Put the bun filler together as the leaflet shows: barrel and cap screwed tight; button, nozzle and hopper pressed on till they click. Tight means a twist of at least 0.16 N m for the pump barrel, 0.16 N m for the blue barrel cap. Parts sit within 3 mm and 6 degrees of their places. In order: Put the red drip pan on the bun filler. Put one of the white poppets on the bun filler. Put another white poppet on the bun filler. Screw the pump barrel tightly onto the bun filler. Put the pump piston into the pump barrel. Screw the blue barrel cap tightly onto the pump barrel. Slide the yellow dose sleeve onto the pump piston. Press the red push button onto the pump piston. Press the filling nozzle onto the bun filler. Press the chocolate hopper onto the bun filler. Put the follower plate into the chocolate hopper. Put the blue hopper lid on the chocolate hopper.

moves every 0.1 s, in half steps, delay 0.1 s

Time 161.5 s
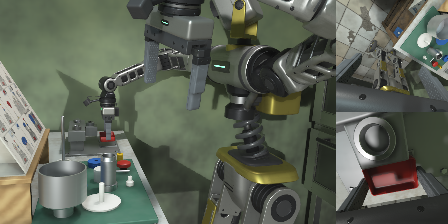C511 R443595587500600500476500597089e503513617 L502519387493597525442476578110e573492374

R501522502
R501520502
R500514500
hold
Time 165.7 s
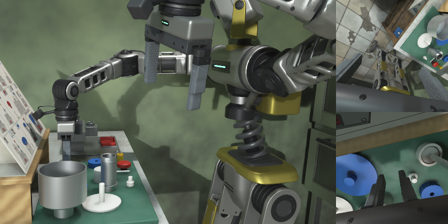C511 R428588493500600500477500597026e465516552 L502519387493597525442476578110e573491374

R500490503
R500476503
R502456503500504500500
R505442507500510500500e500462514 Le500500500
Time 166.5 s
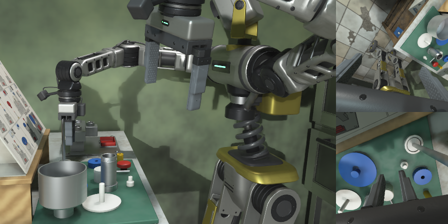C511 R430575497500600500494500600026e465508558 L502519387493597525442476578110e573491374

R514510530500536500500
R513522528500534500500
R512546523500528500500
R508568519500522500500e501526512
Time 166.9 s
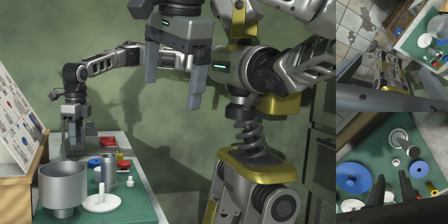C511 R432578503500600500520500598026e466508565 L502519387493597525442476578110e573491374

R505576511500512500500e499528498
R502570506500506500500
R501552502
R500532500
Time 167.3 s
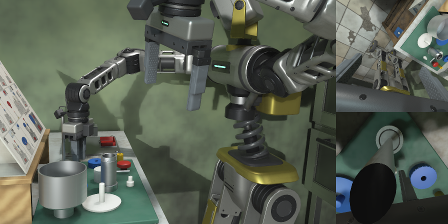C511 R434594506500600500528500596026e466514566 L502519387493597525442476578110e573492374

R500514500
R500504500
hold
R500500500500500500474
hold
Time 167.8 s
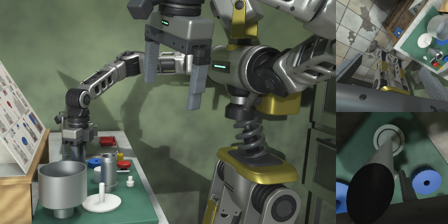C511 R434597506500600500528500596026e466517565 L502519387493597525442476578110e573491374

hold
hold
hold
hold
R500488500
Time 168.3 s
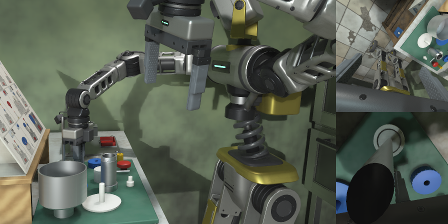C511 R434597506500600500528500596011e466517565 L502519387493597525442476578110e573491374

R500472500
R500448500
R500428503
R495412513500498500500e505454521
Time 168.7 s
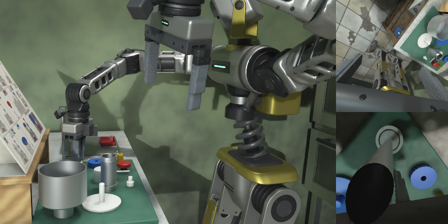C511 R434590506500600500528500596011e466514566 L502519387493597525442476578110e573491374

R492408530e508454529
R483424556502496499500e515466546
R478448579502492499500e519478555
R474470595500492500500e523486560
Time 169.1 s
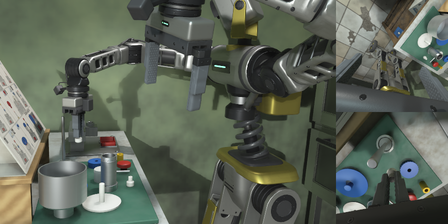C511 R432573510500600500527500596011e468505573 L502519387493597525442476578110e573492374

R472486601500492500500
R472492601500490500500
R473492603502490499500
R471494604502492499500
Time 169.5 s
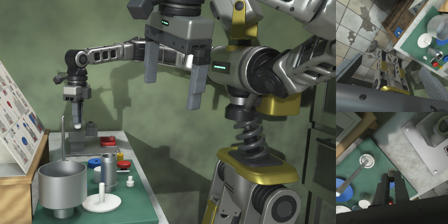C511 R425567534500600500519500598011e474504587 L502519387493597525442476578110e573492374

R472496601500492500500e525498539
R475502592500492500500
R478504579500494500500
R485508555
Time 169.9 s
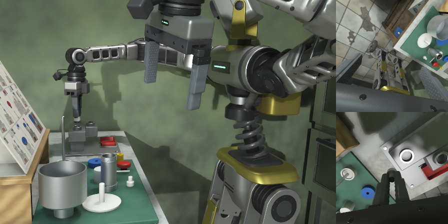C511 R420566554500600500514500599011e479505595 L502519387493597525442476578110e573492374

R492510530501498502500
R497508512
hold
hold
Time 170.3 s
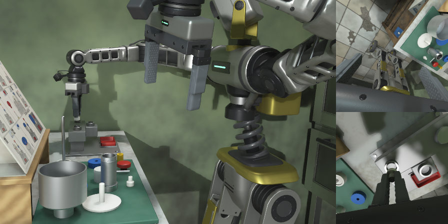C511 R417568564500600500511500599011e481506598 L502519387493597525442476578110e573492374

hold
R499508498
R500516497
R502522499
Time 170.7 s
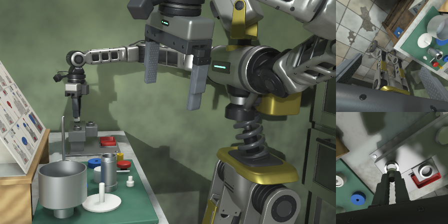C511 R417569564500600500511500599011e481506598 L502519387493597525442476578110e573492374

R502524499
R500522500
R500522500
R500520500
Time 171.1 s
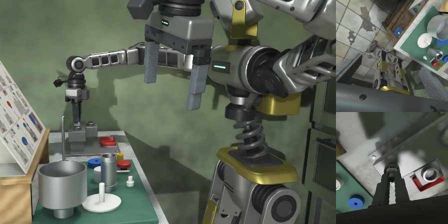C511 R417574564500600500511500599011e480508597 L502519387493597525442476578110e573492374

R500516500
R500510500
hold
hold
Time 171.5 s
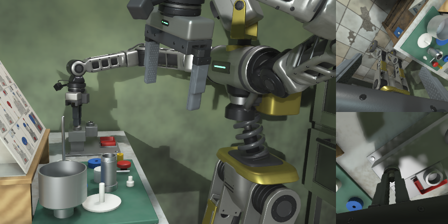C511 R417577564500600500511500599011e480509597 L502519387493597525442476578110e573492374

R500502500502500499513
hold
hold
hold
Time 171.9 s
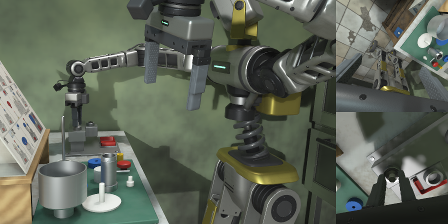C511 R417577564501600501511499599024e480510597 L502519387493597525442476578110e573492374

R500492500
R500482500
R504468495
R512454482500498500500
R525452463e505476504
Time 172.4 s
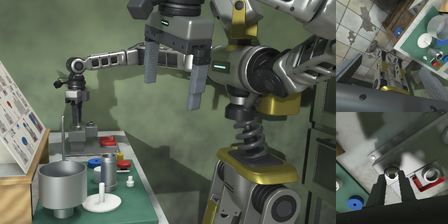C511 R418574564501600501511499599024e480508597 L502519387493597525442476578110e573492374

R543466440500496500500e504478502
R556486423499494498500e502486499
R560502415499494498500
R560510415500496500500
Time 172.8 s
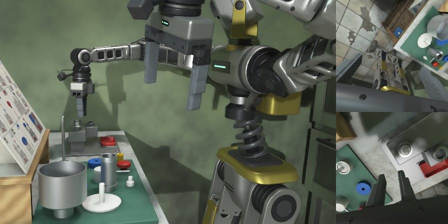C511 R426566552500600501508499600024e481504598 L502519387493597525442476578110e573492374

R560516415500496500500
R558520417499494498500
R558522417499494498500
R560524418e475496459
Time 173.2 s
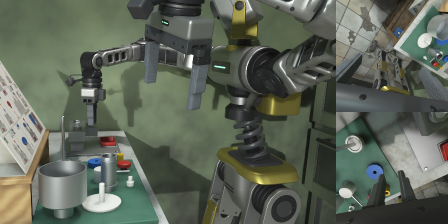C511 R440569533500600501504499600024e478505593 L502519387493597525442476578110e573492374

R560524418498496501500
R558524417498494501500
R558526417499494498500
R560526418499494498500
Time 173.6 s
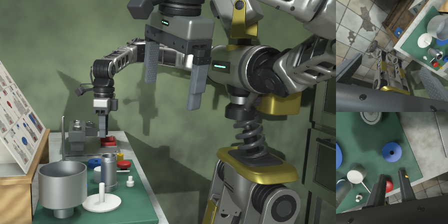C511 R453575515500600500501500600024e472505582 L502519387493597525442476578110e573491374

R560526418500496500500
R560528418500496500503e479510419
R557528418500494500500e484510416
R554528424e490516417
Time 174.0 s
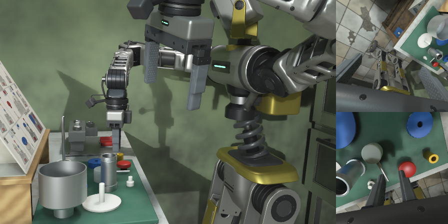C511 R466581496500600501497499600027e466508566 L502519387493597525442476578110e573491374

R548530434498496501500e495518425
R536526450497496500500
R522522469
R510512483
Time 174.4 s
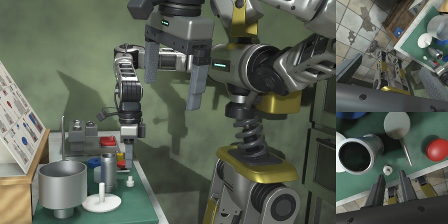C511 R477587482500600501494499600027e465511550 L502519387493597525442476578110e573491374

R504506495
hold
hold
hold
R498506501
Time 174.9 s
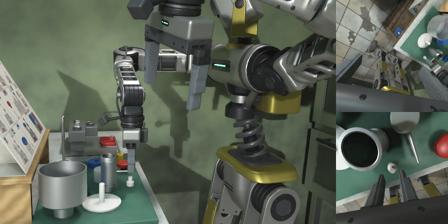C511 R478589480500600500494500600027e465513548 L502519387493597525442476578110e573491374

R497514502
R497526502501500502500
R497532502
R500528500
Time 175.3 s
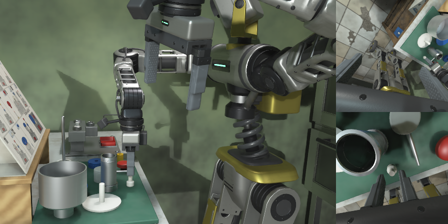C511 R477592480500600500494500600027e465514547 L502519387493597525442476578110e573491374

R500518500
R500508500
hold
hold
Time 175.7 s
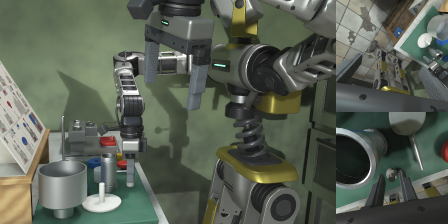C511 R477596480500600501493499600027e466517547 L502519387493597525442476578110e573491374

R500500500500500500473
hold
hold
hold
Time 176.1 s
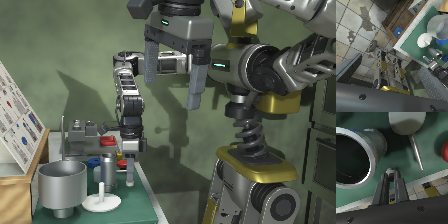C511 R477596480500600501494499600011e466517547 L502519387493597525442476578110e573491374

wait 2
R500488500
R500474503
R493458515500498500500
R485446528500496500500
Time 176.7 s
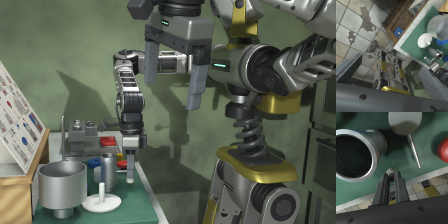C511 R477592481500600501493499600011e465516548 L502519387493597525442476578110e573491374

R474444550500494500500e500460559 Le501500502
R463450573500494500500e506464581
R458458586502492499500e513472594
R457466587502492499500e519476592
